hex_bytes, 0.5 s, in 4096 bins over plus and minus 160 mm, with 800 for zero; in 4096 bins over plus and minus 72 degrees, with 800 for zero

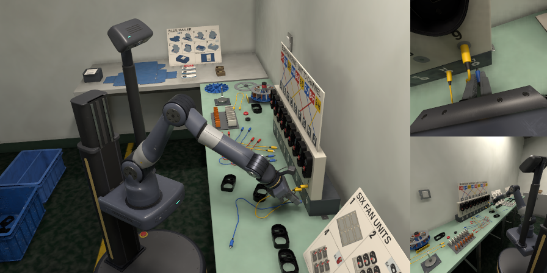R 281 906 1077, 66 75 3, 5 0 -100, 10. Base. Camera 956, -3 49 87, 100 6 0

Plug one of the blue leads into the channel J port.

8397FE84E7EE7F8802FFF800800800
